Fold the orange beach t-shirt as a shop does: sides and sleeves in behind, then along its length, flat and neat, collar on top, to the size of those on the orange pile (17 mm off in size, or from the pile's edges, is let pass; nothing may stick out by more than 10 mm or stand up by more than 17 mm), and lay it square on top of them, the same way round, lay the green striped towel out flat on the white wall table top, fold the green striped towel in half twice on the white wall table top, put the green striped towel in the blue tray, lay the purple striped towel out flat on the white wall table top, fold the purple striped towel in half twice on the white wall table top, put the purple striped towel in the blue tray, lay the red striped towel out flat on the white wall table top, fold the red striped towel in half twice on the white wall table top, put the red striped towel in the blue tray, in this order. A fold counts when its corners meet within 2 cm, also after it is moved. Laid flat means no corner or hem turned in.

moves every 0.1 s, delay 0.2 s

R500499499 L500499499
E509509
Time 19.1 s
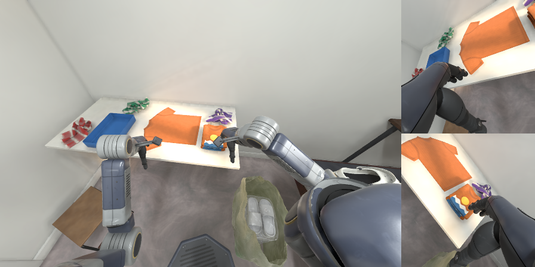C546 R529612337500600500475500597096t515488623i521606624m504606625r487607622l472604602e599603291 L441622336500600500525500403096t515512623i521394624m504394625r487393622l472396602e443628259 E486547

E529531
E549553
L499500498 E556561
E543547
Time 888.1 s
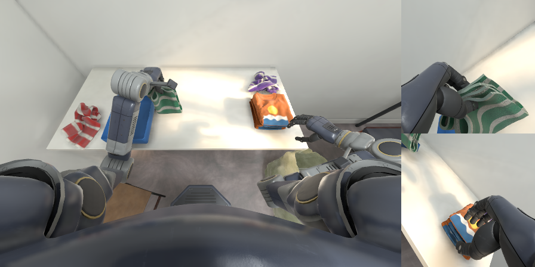C562 R599621319481593532454463580044t515517624i521576626m504577626r487577622l473579609e566627263 L458602364500596529500529404006t516470626i523448626m505448626r487451623l472452609e427619280 E500562

L478489516499500500500
L478493516499500500500
L477496515499499500500e489489507
L475498515499499500500
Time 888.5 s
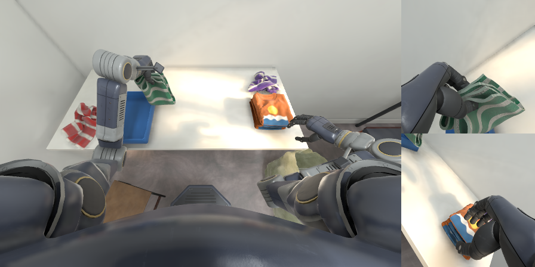C562 R599621319481593532454463580044t515517624i521576626m504577626r487577622l473579609e566627263 L449596371500597526500526403006t516470626i523448626m505448626r487451623l472452609e422612288 E500562

L474498515499500500500
L474498515499500500500
L474498514499500500500
L473498514
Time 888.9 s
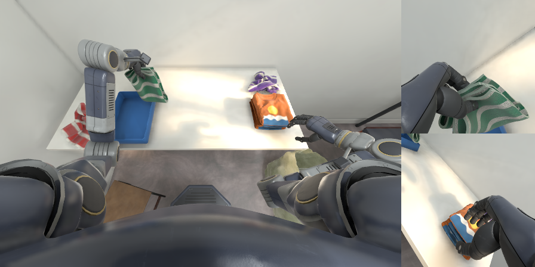C562 R599621319481593532454463580044t515517624i521576626m504577626r487577622l473579609e567627263 L438596379500597524500524403006t516470626i523448626m505448626r487451623l472452609e418608290 E500562

L473498513
L474499512500500500500
L475501511499500500500
L475504510
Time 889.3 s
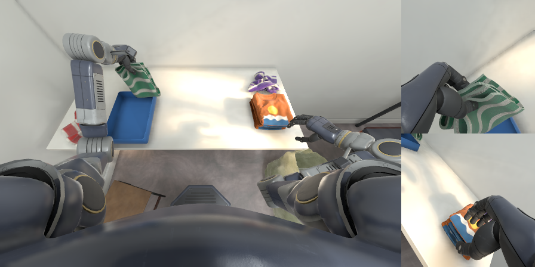C562 R599621319481593532454463580044t515517624i521576626m504577626r487577622l473579609e567627263 L426595385500597523500523403006t516470626i523448626m505448626r487451623l472452609e414605292 E500562

L475507510
L475510510500500500500
L476513509499500500500
L478515507
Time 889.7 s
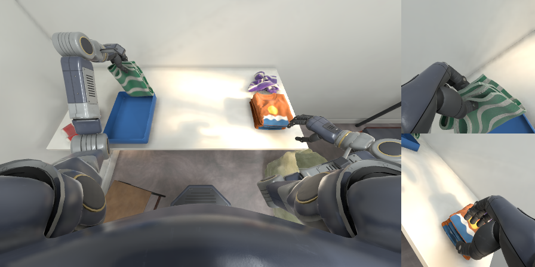C562 R599621319481593532454463580044t515517624i521576626m504577626r487577622l473579609e567627263 L415598390500598522500522402006t516470626i523448626m505448626r487451623l472452609e412602293 E500562

L480514506
L485511504
L490507502
L495503500
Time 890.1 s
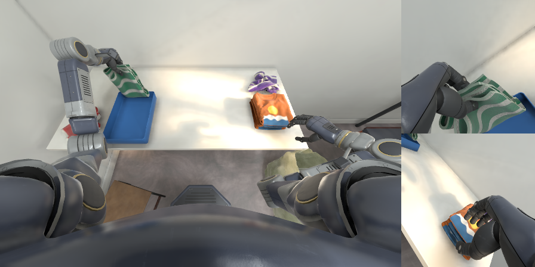C562 R599621319481593532454463580044t515517624i521576626m504577626r487577622l473579609e567627263 L406605394500598521500521402006t516470626i523448626m505448626r487451623l472452609e410601292 E500562

hold
L500499499
hold
hold
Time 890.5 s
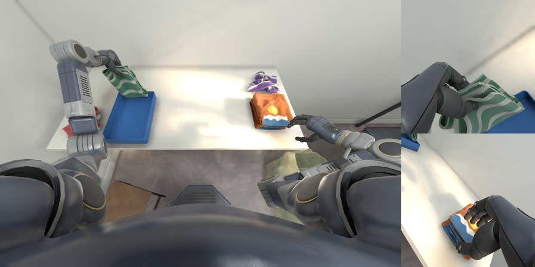C562 R599621319481593532454463580044t515517624i521576626m504577626r487577622l473579609e567627263 L404606394500598521500521402006t516470626i523448626m505448626r487451623l472452609e410601292 E500562

hold
L501498498
hold
hold
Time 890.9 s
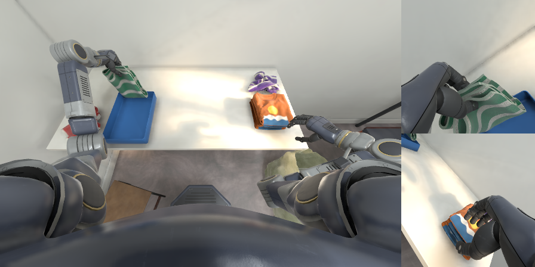C562 R599621319481593532454463580044t515517624i521576626m504577626r487577622l473579609e567627263 L404606394500598521500521402006t516470626i523448626m505448626r487451623l472452609e410601292 E500562

hold
hold
hold
hold
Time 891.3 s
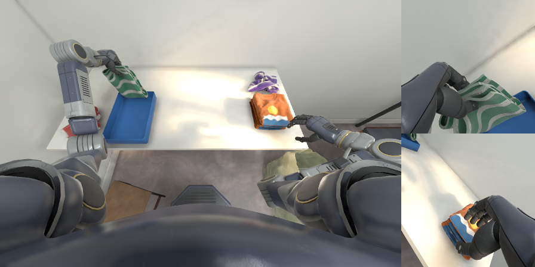C562 R599621319481593532454463580044t515517624i521576626m504577626r487577622l473579609e567627263 L404606394500598521500521402006t516470626i523448626m505448626r487451623l472452609e410601292 E500562

hold
hold
hold
hold
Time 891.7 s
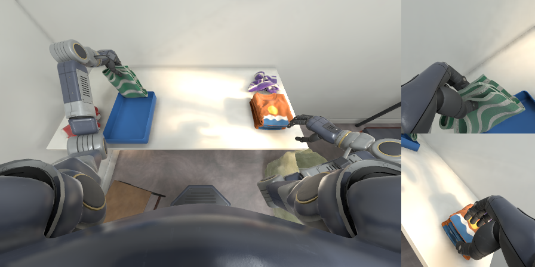C562 R599621319481593532454463580044t515517624i521576626m504577626r487577622l473579609e567627263 L404606394500598521500521402006t516470626i523448626m505448626r487451623l472452609e410601292 E500562

hold
hold
hold
hold
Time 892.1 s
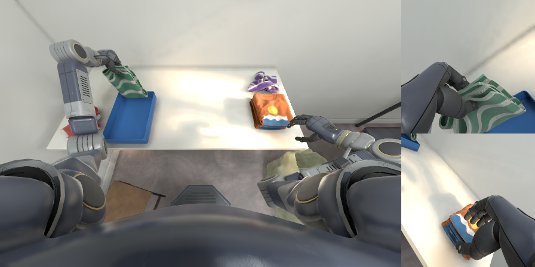C562 R599621319481593532454463580044t515517624i521576626m504577626r487577622l473579609e567627263 L404606394500598521500521402006t516470626i523448626m505448626r487451623l472452609e410601292 E500562

hold
hold
hold
hold
L500503500e498498500
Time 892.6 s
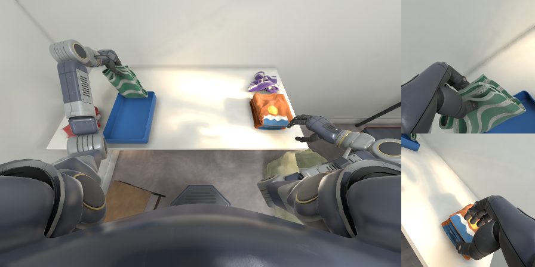C562 R599621319481593532454463580044t515517624i521576626m504577626r487577622l473579609e567627263 L404606394500598521500521402006t516470626i523448626m505448626r487451623l472452609e410601292 E500562

L499508502e498499499
L497513503
L497516502
L498517501501500500500
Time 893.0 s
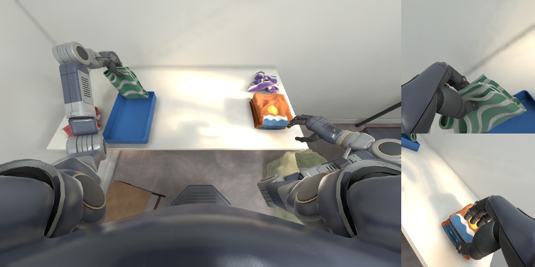C562 R599621319481593532454463580044t515517624i521576626m504577626r487577622l473579609e567627263 L404609395500598521500521402006t516470626i523448626m505448626r487451623l472452609e410601292 E500562

L499517498502500500500
L499515492502500500500
L500513485502500500500
L500511480503500500500
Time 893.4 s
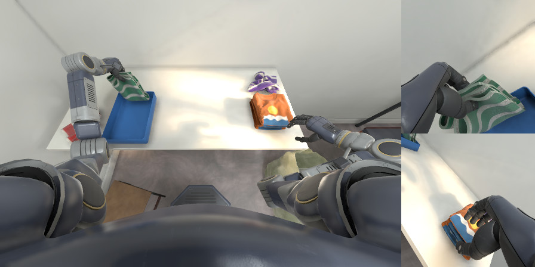C562 R599621319481593532454463580044t515517624i521576626m504577626r487577622l473579609e567627262 L403616395500597523500523403006t516470626i523448626m505448626r487451623l472452609e411604289 E500562

L500511477
L500511478501500500500
L500510480501500500500
L501510480502500500500
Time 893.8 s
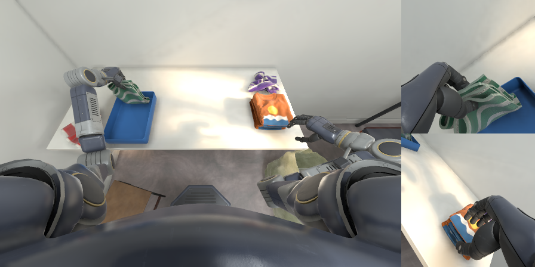C562 R599621319481593532454463580044t515517624i521576626m504577626r487577622l473579609e567627263 L403622387500597526500526403006t516470626i523448626m505448626r487451623l472452609e414612281 E500562

L501510480
L500511480501500500500
L500511480
L500512481501500500500
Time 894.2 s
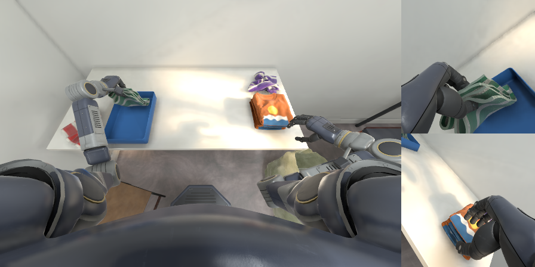C562 R599621319481593532454463580044t515517624i521576626m504577626r487577622l473579609e567627263 L403626379500596528500528404006t516470626i523448626m505448626r487451623l472452609e418618273 E500562

L500513482501500500500
L500514483501500500500
L500514483501500500500
L500515483501500500500
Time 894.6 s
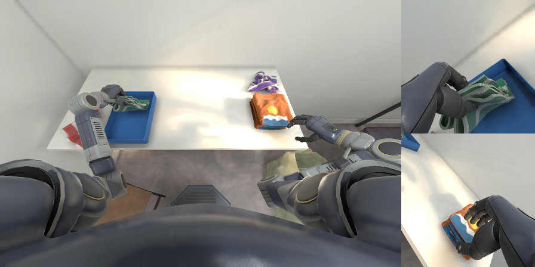C562 R599621319481593532454463580044t515517624i521576626m504577626r487577622l473579609e567627263 L403632371500595530500530405006t516470626i523448626m505448626r487451623l472452609e423623265 E500562

L500516484502500500500
L500517485
L500517486501500500500
L500517487
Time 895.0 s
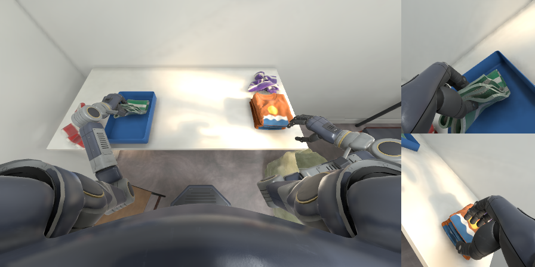C562 R599621319481593532454463580044t515517624i521576626m504577626r487577622l473579609e567627263 L403639364500595532501532405006t516470626i523448626m505448626r487451623l472452609e429626259 E500562

L501517487501500500500
L500518488
L500519489501500500500
L500518490
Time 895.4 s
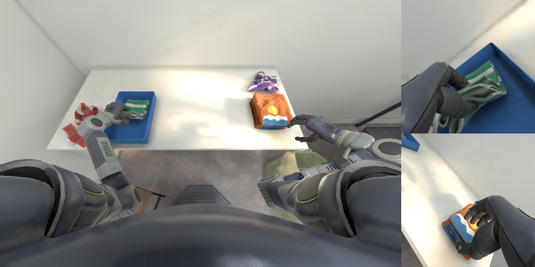C562 R599621319481593532454463580044t515517624i521576626m504577626r487577622l473579609e567627263 L403647359500594533501533406006t516469626i523448626m505448626r487451623l472452609e436628253 E500562

L499516491501500500500
L500512494
L500509496501500500500
hold
